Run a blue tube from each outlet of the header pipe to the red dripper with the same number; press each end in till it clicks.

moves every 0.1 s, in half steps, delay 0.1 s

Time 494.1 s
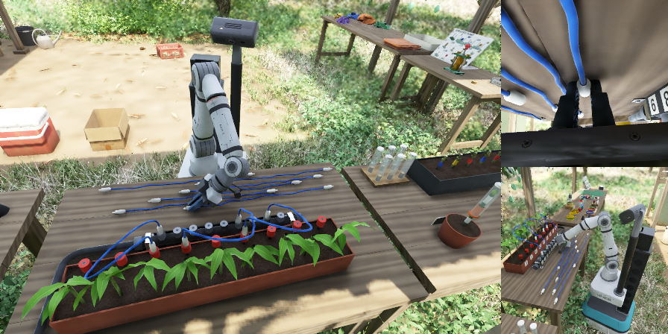C540 R462679406431570483524500403012e470590489

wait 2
R499494498
R499482498
R500466500499502496500
R502458499496504495500
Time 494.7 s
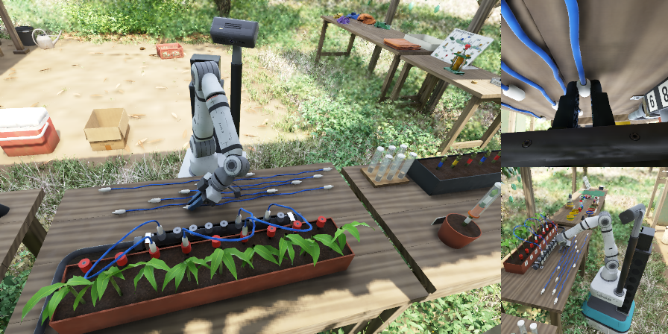C540 R462675405432571483523499403012e469589491

R503458497494508489500
R504464492490514485500
R503476490486518480500
R503486490485520476500
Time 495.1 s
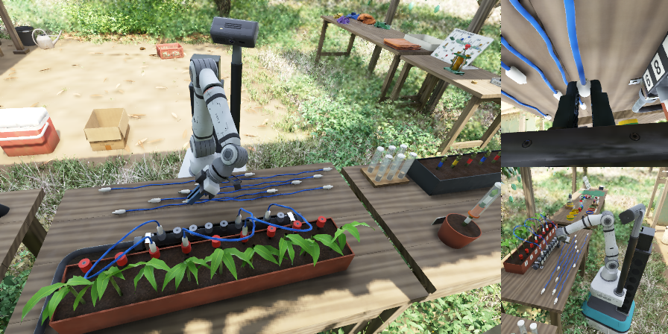C540 R463668404437576484515491402012e467588494

R505490490484522474500
R504490488483522472500
R506490487483522472500
R506488487483522472500
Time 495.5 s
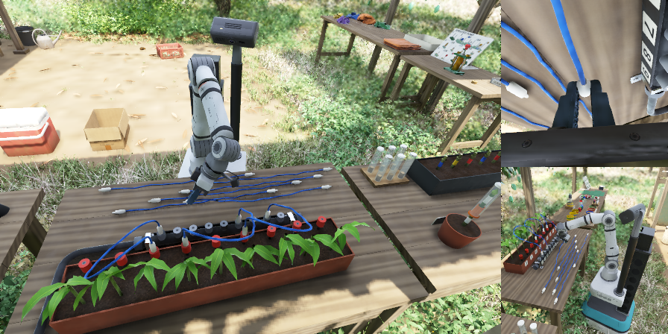C540 R464666401452586483493477403012e464587497

R506490487484522474500
R504488488482522475500
R506488487481520473500
R506488487483520472500
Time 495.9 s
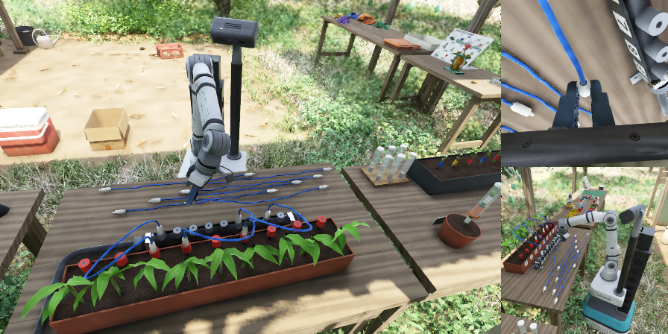C540 R465663399465591479475469408012e463587499

R505488485484522474500
R505488485484522474500
R505488485483522472500
R503488486483522472500
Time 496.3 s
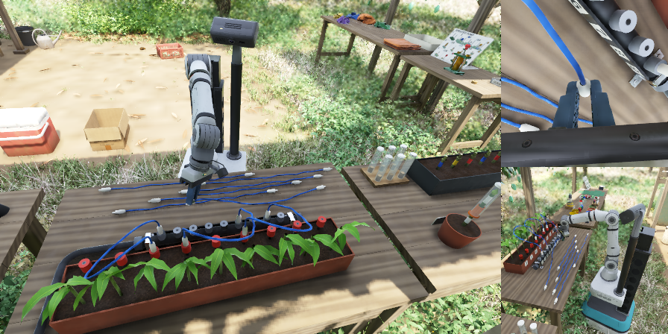C540 R467661395482594471451465420012e460586503

R503486486484522474500
R505486485482522475500
R505486485481522473500
R505486485483520472500
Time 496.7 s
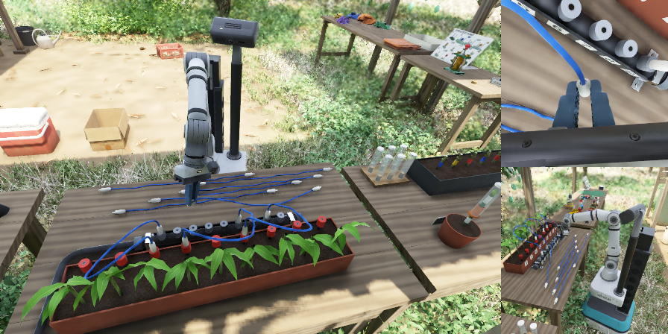C540 R467658392494592461432468435012e459586507

R505484485484520474500
R503484486484522474500
R503484486483522472500
R503486484481522473500
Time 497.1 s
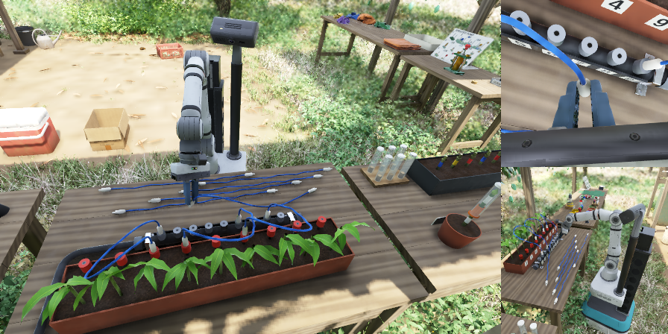C540 R468654389505586450417476450012e458585510

R503484484482522475500
R503484484484522474500
R503486484484520474500
R504488482485518476500
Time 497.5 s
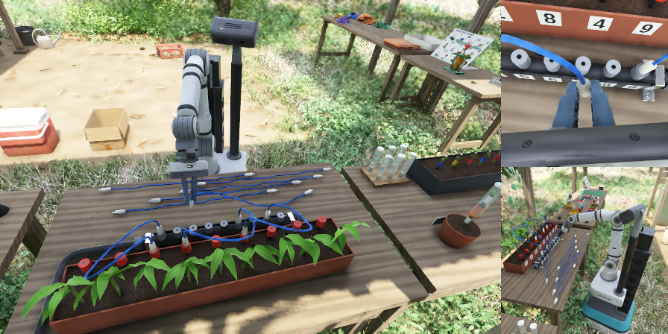C540 R469652386511579439407487466012e458585513

R506498476486516480500
R505510468490512485500
R506520466495508491500
R506524466498504494500
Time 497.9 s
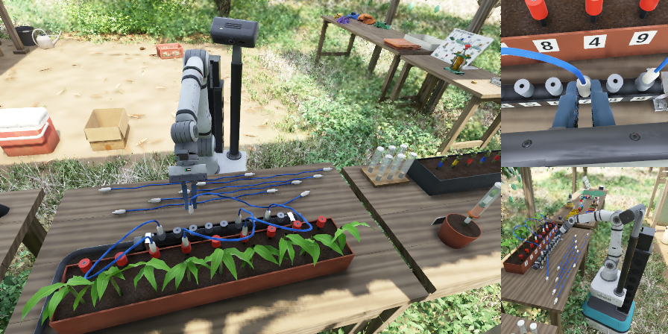C540 R470652380514571431403497477012e458585512

R507522474
R504514482
R504506492
hold
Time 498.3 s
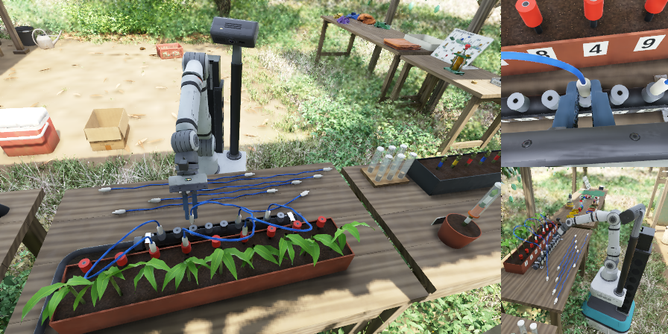C540 R471656375515571431402499478012e458586505

hold
hold
hold
hold
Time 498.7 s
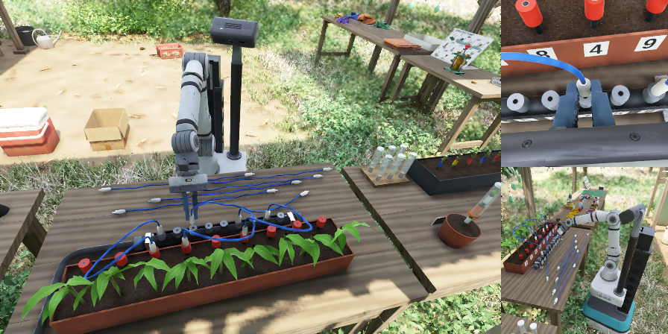C540 R471656375515571431403499478012e459586505

hold
hold
hold
hold
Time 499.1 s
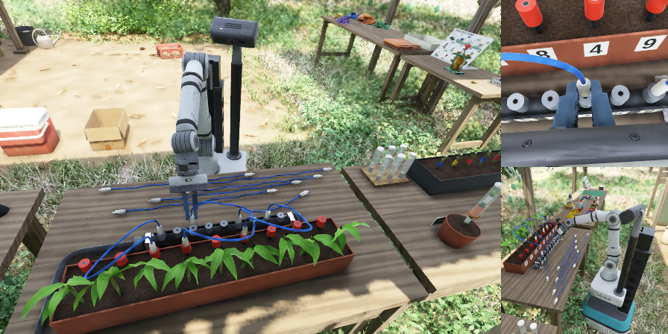C540 R471656375515571431403499478012e459586505

hold
hold
R500504500
R500510500
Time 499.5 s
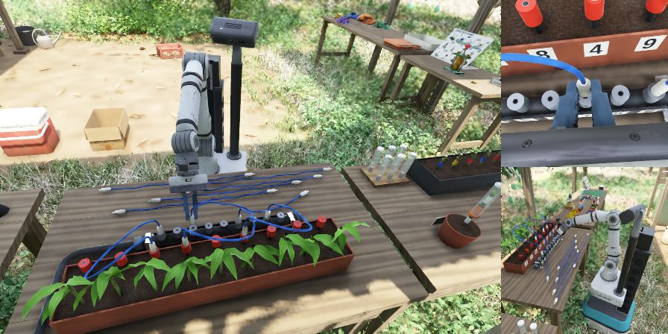C540 R471656375515571431403499478012e459586505

R501516497
R502518499
R500516500
R500512500
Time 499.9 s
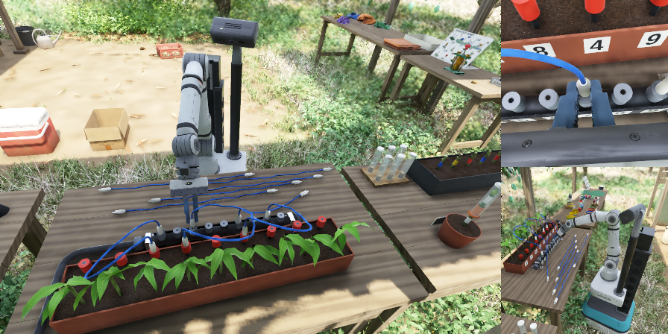C540 R471660375515571431403498478012e459586503

R500508500
R499506498
R499506498
hold
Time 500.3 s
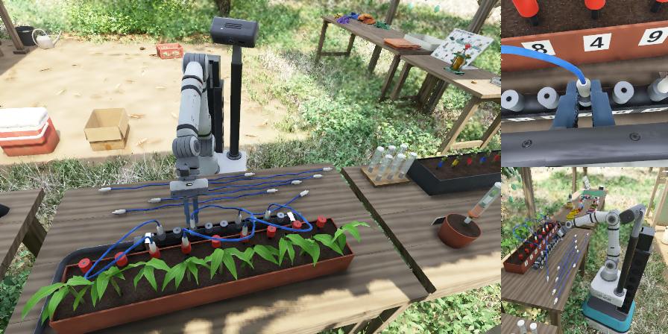C540 R471661375515570430403499478012e459586503

hold
R499516498503500501500
R500526496
R500536496505500502500
R502546493507500502500
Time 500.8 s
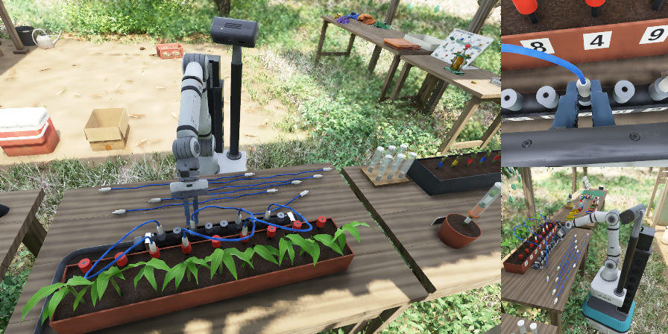C540 R471662375515570430403498478012e459586502

R502546493
R500540494
R500540494510500503500
R500538494
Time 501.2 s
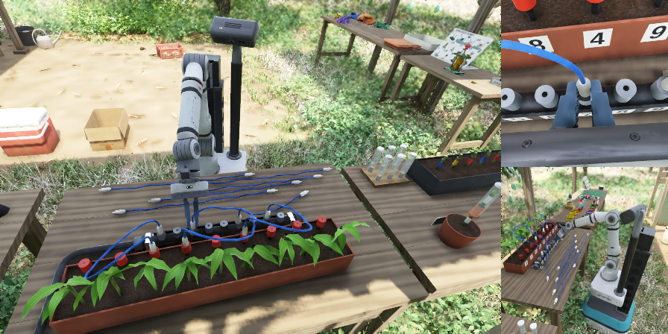C540 R471663375515570430402498478012e459586501

R500530496507500502500
R499510498503500501500
R500500500501500502500
R498490501498500501500
